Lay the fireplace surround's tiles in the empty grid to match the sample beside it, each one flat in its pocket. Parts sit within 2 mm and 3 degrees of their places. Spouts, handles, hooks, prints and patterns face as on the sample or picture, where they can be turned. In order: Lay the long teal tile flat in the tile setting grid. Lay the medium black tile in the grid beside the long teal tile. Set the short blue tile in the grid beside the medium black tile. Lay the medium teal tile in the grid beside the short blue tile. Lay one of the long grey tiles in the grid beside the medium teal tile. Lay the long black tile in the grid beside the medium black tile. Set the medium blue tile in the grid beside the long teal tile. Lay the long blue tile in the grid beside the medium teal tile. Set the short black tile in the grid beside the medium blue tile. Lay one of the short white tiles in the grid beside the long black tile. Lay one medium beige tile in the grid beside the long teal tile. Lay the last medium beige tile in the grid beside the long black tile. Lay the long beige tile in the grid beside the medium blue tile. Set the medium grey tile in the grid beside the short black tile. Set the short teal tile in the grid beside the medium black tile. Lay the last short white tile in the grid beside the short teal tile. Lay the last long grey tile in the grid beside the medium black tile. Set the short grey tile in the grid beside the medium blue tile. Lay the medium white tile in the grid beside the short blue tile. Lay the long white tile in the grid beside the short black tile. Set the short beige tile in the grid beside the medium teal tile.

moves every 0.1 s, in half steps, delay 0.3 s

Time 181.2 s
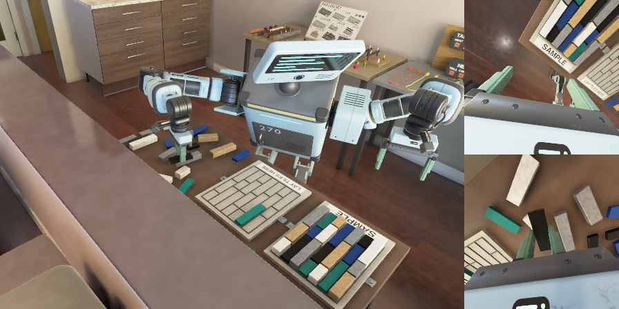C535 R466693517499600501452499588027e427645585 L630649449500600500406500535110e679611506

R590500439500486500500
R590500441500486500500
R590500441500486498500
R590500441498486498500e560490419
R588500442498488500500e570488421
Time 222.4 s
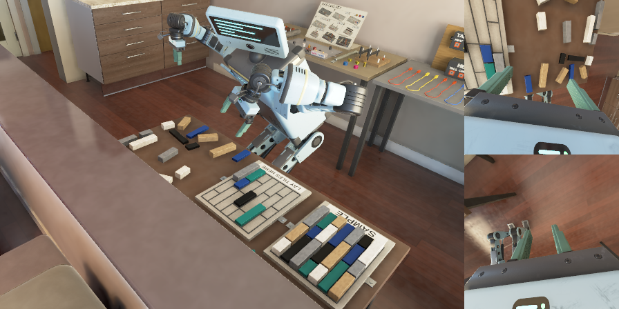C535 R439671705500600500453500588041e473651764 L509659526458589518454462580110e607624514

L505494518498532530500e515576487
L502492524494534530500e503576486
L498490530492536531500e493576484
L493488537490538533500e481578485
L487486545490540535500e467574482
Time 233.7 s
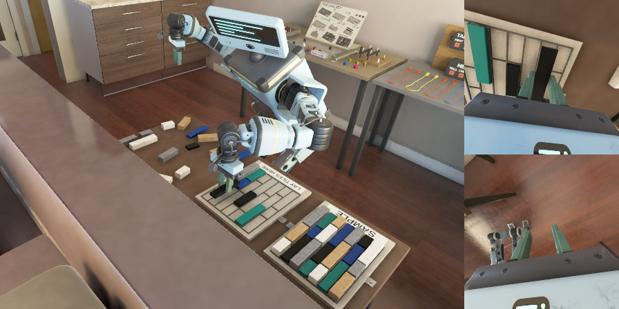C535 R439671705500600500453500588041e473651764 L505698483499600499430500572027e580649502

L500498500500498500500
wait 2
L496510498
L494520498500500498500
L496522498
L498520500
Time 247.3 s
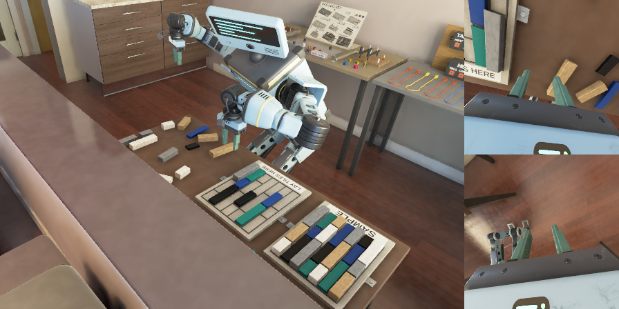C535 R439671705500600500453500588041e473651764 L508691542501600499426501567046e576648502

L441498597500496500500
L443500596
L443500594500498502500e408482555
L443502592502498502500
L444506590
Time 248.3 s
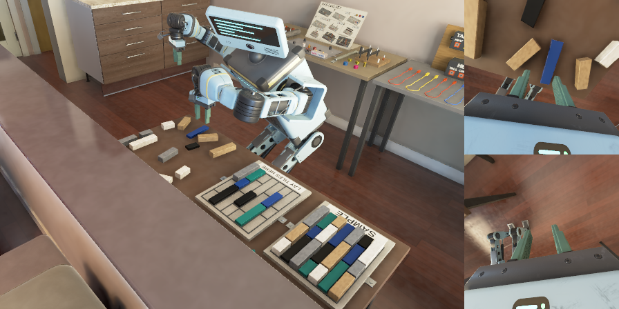C535 R439671705500600500453500588041e473651764 L478693591501600499423501563046e524640526

L498510502
L500504500
hold
hold
hold
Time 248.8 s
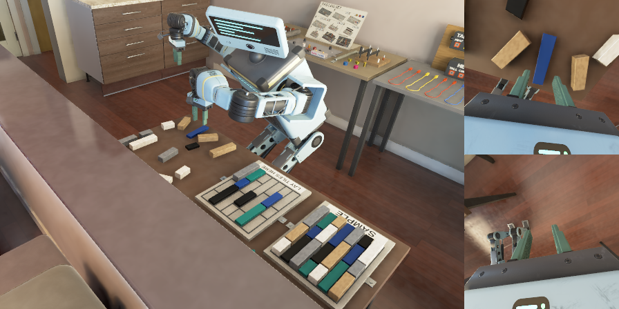C535 R439671705500600500453500588041e473651764 L476698595501600499423501563046e519642531

hold
L495514490
L489530483e504510494
L489542483
L491546489
L496538494
L498522498
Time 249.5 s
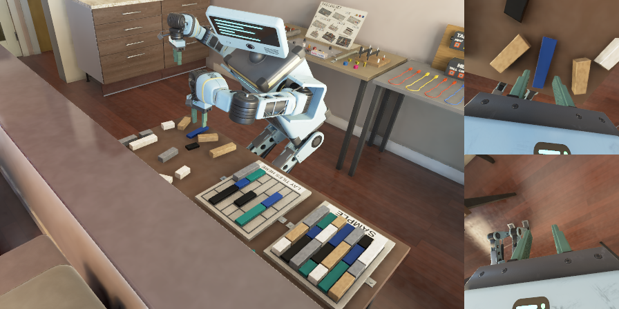C535 R439671705500600500453500588041e473651764 L475701593501600499423501563046e519644530

L500510500
hold
hold
L500500500500500500475
hold
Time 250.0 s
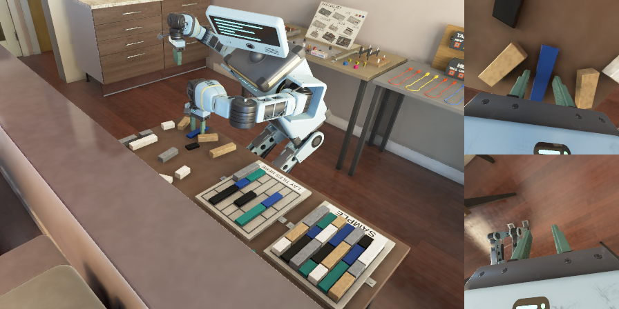C535 R439671705500600500453500588041e473651764 L474709591501600499423501563046e519648529

hold
hold
hold
L500500500500500500493
L500500500500500500504
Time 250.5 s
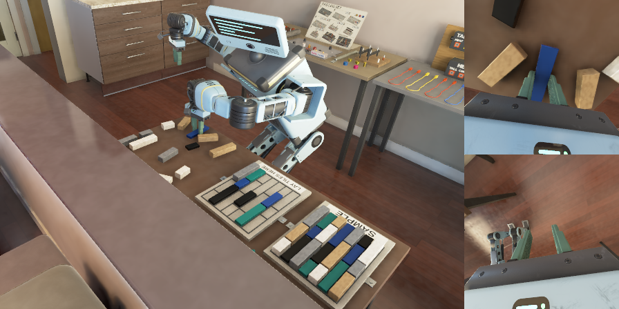C535 R439671705500600500453500588041e473651764 L474709591500600499423501563027e519648529

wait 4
L500480500
L502460498
L511438485500502502500
L526428468
L542442443e559468454
L557468424500502498500e574482443
L564486413500504498500
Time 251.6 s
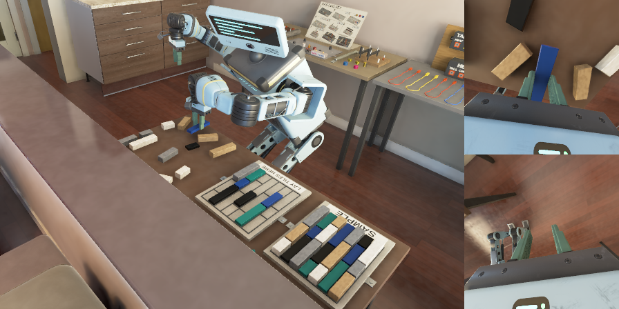C535 R439671705500600500453500588041e473651764 L475699589500600499423500564027e521644528

L564494411
L564502413500502498500
L564500413500504498500
L564500413e605512460
L564500413500504500500e610512468
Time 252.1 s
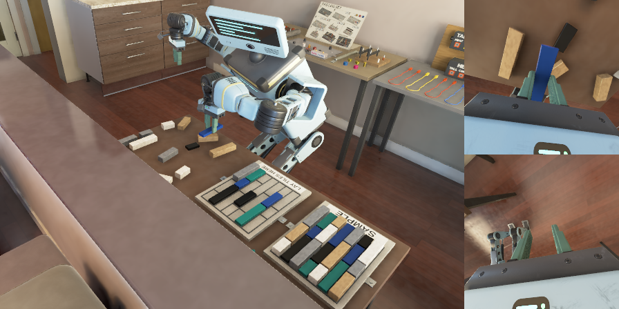C535 R439671705500600499453500588041e473651764 L491693567500600499425500566027e542642513

L564500413e611516476
L564500413498502500500
L566500413498504498500
L564500413
L564500411500502500500
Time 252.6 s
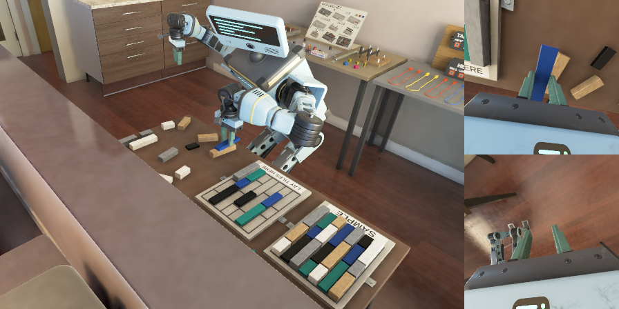C535 R439671705500600500453500588041e473651764 L508693544500600500427500568027e571646503

L564500411500502500500
L564498413500504498500
L564500413
L562504415498502500500
L560510417498502500500
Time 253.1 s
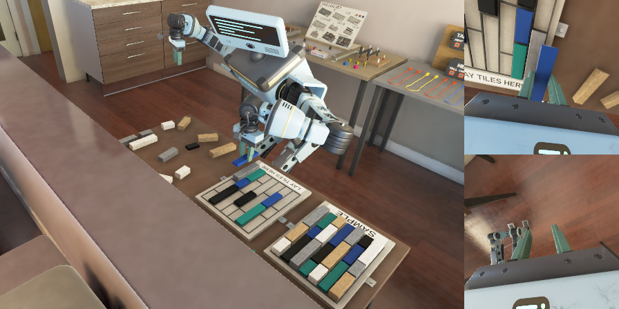C535 R439671705500600500453500588041e473651764 L526693520500600500429500570027e598653503

L547518434500502500500
L533526454
L516528477
L506524494
L500516500
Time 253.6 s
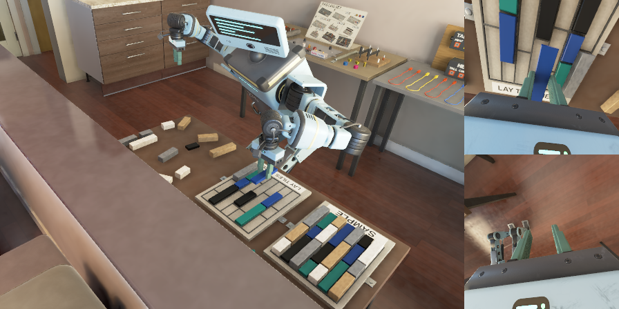C535 R439671705500600500453500588041e473651764 L541696499500600500430500572027e616657509

L500510500
hold
hold
hold
hold
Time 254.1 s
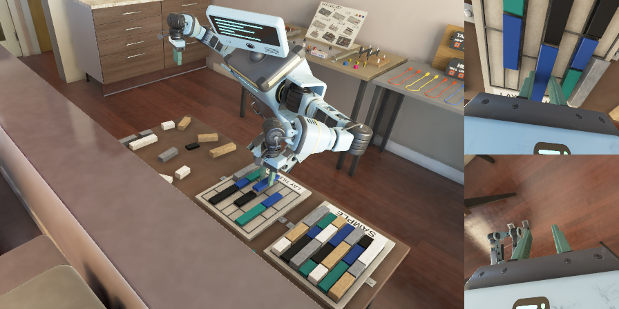C535 R439671705500600500453500588041e473651764 L543701497501600500430500572027e618657510

hold
L498508502
L498516502
L498518502
L500516500
L500512500e500506500
L500510500e500506500
Le500504500
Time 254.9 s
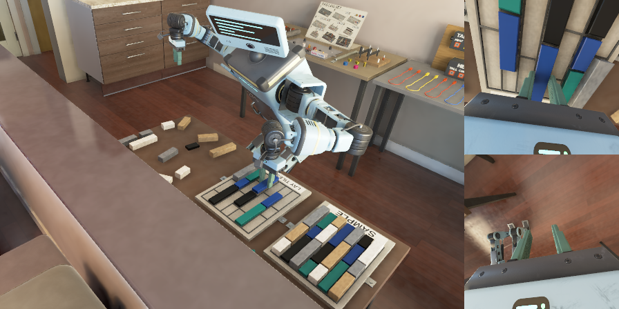C535 R439671705500600500453500588041e473651764 L542704497501600500430500572027e618658510

L500504500500500500500
hold
hold
L500502500500500500513
hold
L500500500
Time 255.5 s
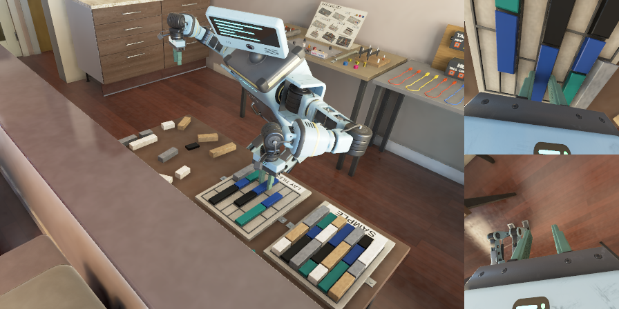C535 R439671705500600500453500588041e473651764 L542706497501600500431501572027e618659510

hold
L500496500
L500498500
hold
hold
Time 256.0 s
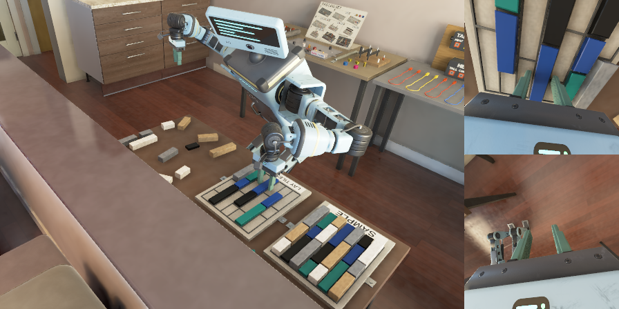C535 R439671705500600500453500588041e473651764 L542706497501600500431501572040e618659510

L500482500
L498462504500500500506
L483442517
L464436533500502500500
L444452552500504500500e440482476
Re502498502 L429476567500504500500e430474475
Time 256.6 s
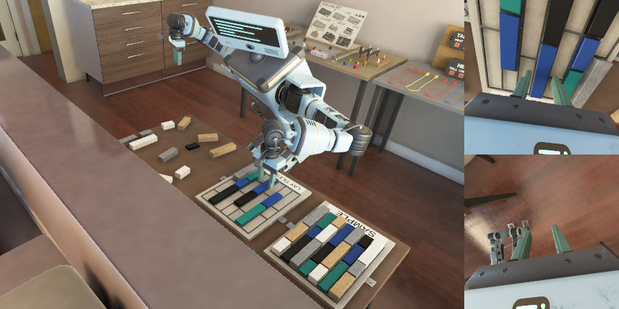C535 R439671705500600500453500588041e473651764 L542702497501600500430501572040e618658510

L421492572500506500500e420476478
L419498572500506500500e414478480
L421500574502506500500e409480485
L421498574502506500500e403478491
L419500576500506500500e401480495
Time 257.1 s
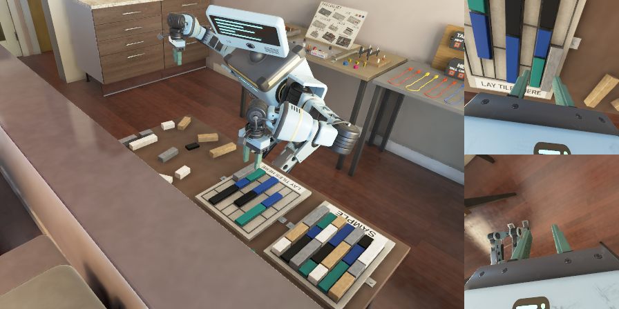C535 R439671705500600500453500588041e473651764 L527691512501600499433501574046e602653504

L419500574500506502500e400482503
L419500574500506502500e399482511
L421500574500506500500e399480517
L421500574
L421502574502506502500
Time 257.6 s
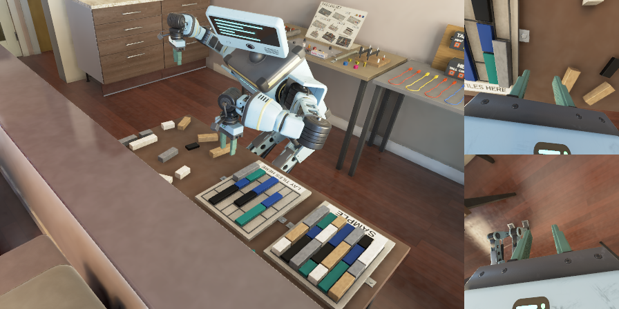C535 R439671705500600500453500588041e473651764 L505691532501600499437501578046e575648502

L421504572502506502500
L425506570500504500500
L436514559500504500500e425498540
L453520543e448502530
L474522524e471504516
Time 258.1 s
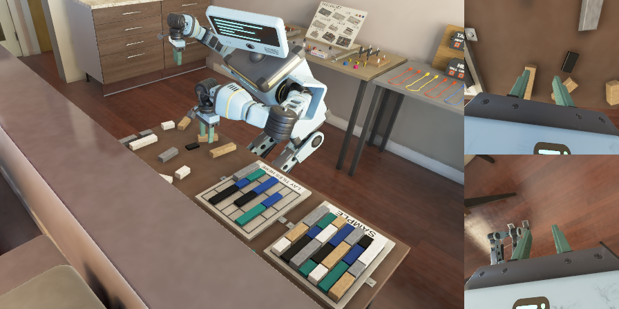C535 R439671705500600500453500588041e473651764 L483692552501600500441501581046e547644509

L489520511500500502500
L496516502
L498512500
hold
hold
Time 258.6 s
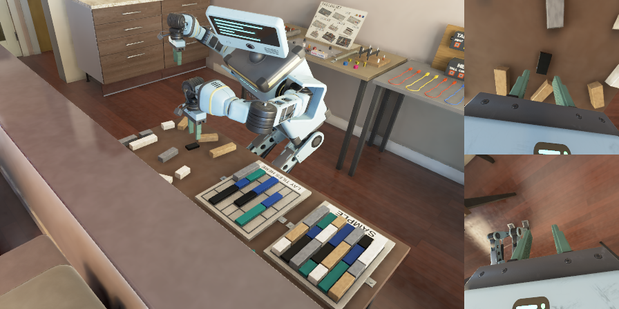C535 R439671705500600500453500588041e473651764 L472696563501600499443501582046e534645517

hold
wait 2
L496514496
L489530493
L489542493
L492544495
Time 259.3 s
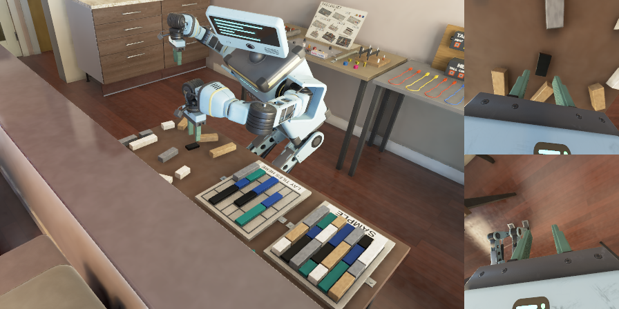C535 R439671705500600500453500588041e473651764 L472698563500600499443501582046e534646516

L496536498
L498522500
L500510500
hold
hold
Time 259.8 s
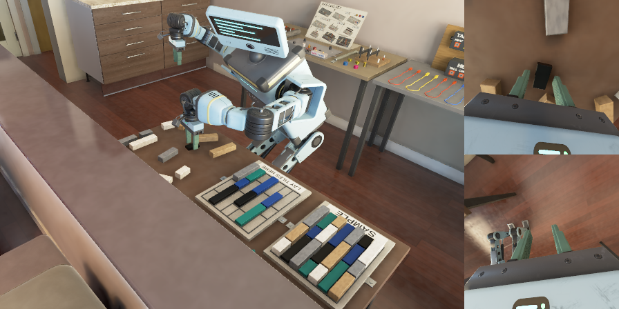C535 R439671705500600500453500588041e473651764 L470708561500600500443501582046e533651516

L500500500500498500474
hold
hold
hold
hold
hold
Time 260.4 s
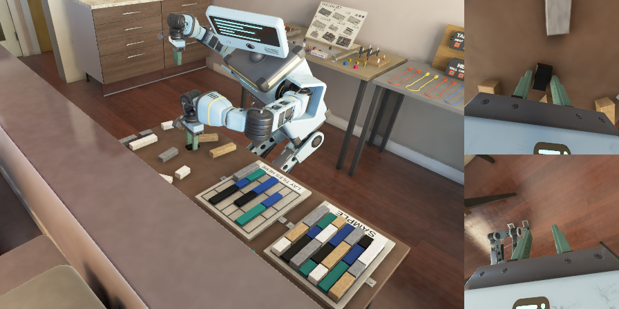C535 R439671705500600500453500588041e473651764 L470709561500600499442501582031e533652516

L500482500500500500493
L502462500
L515440489e518466493
L532430476e537462481
L555442458500498500500e560472470
L572468445
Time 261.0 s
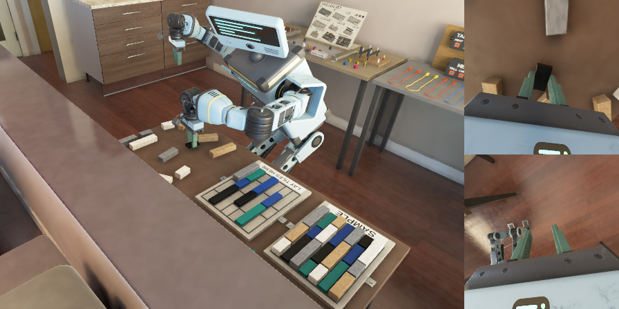C535 R439671705500600500453500588041e473651764 L470705561500600499442501582027e533650516

L582486436500496498500
L585496434500494498500
L583500434
L583500434500496500500
L583500434500494500500e609512482
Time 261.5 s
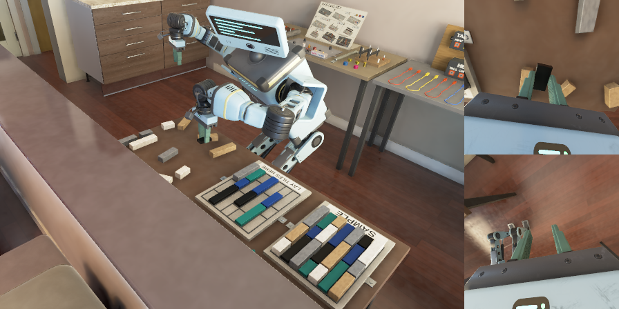C535 R439671705500600500453500588041e473651764 L486693549500600499441501580027e551645508

L586500436e608512490
L584500436500496498500e604518497
L583500434500494498500e601520505
L583502434e601518513
L585500434500496500500
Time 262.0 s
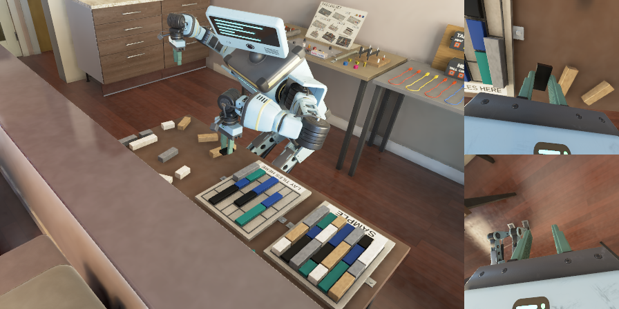C535 R439671705500600500453500588041e473652764 L509693531500600500437500578027e580649502

L584498436500494500500
L583500434
L583500434498496498500
L584502436498494498500
L584504436
